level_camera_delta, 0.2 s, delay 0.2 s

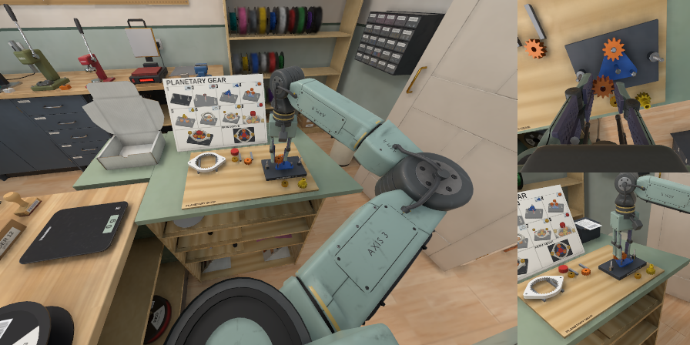R 74 396 487, 0 100 0, 100 0 -9, 31. Camera 491, 0 70 71, 100 0 0

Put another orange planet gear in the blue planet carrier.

R500516500500500500495
